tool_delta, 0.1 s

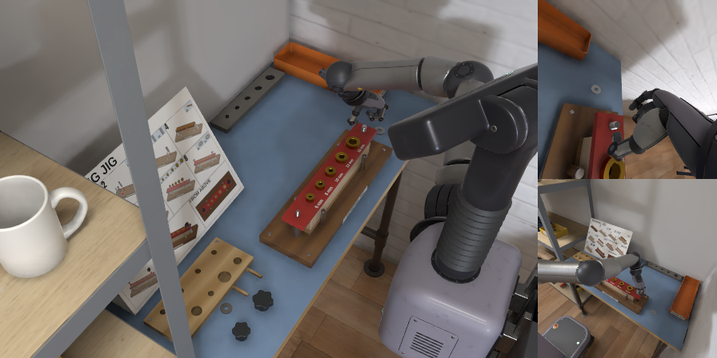R 248 993 1096, -1 100 -1, 93 1 36, 30, tips 13 10 93, 13 68 92, 5 37 63, -8 34 55. Base. Camera 1113, 0 74 67, 100 0 0

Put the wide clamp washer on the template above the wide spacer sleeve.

R535550529499500494498t500500500i501498500m500500500r500500500 B500500500
